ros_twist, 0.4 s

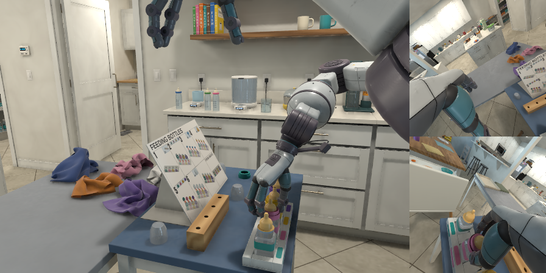R 593 -46 106, -1 0 -100, 71 70 -1, 46, tips 21 23 153, 30 90 155, 5 90 154. L 715 213 568, 0 0 -100, -100 0 0, 119, tips 22 14 152, 30 -130 154, 6 -130 154. Base. Camera 529 785 535, 29 -93 -25, -96 -29 -2

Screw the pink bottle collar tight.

right_twist: {linear: {x: 0.007, y: 0.000, z: 0.000}, angular: {x: -0.02, y: 0.00, z: -1.68}}
right_gripper: {position: 0.032}
right_thumb: {thumb_x: 0.000, thumb_y: 0.000, thumb_z: 0.000}
right_index: {index_x: 0.000, index_y: 0.000, index_z: 0.000}
right_middle: {middle_x: 0.000, middle_y: 0.000, middle_z: 0.000}
left_twist: {linear: {x: 0.000, y: 0.000, z: 0.000}, angular: {x: 0.00, y: 0.00, z: 0.00}}
left_gripper: {position: 0.119}
left_thumb: {thumb_x: 0.000, thumb_y: 0.000, thumb_z: 0.000}
left_index: {index_x: 0.000, index_y: 0.000, index_z: 0.000}
left_middle: {middle_x: 0.000, middle_y: 0.000, middle_z: 0.000}
cmd_vel: {linear: {x: 0.000, y: 0.000}, angular: {z: 0.000}}
